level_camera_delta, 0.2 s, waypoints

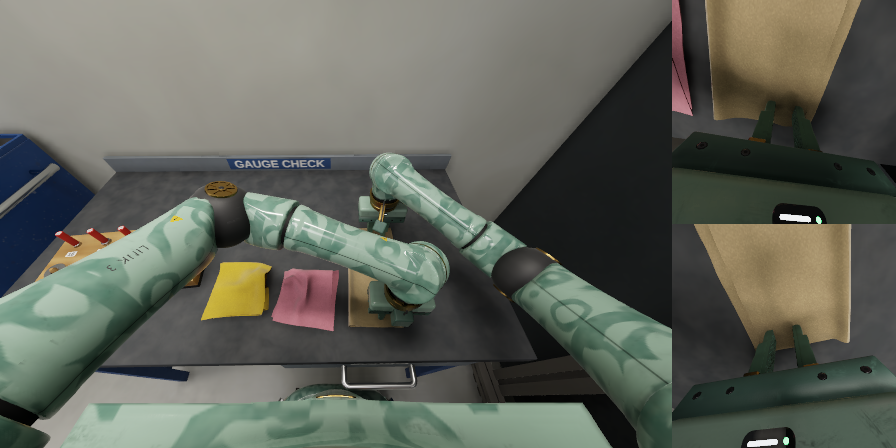R 112 507 366, 0 100 0, -100 0 2, 25. L 117 507 147, 0 100 0, 100 0 -3, 25. Base. Head 0 52. Camera 1344, 0 79 62, 100 0 0

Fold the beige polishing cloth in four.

R502478499500505500500 L497480502500505500500 B500500500
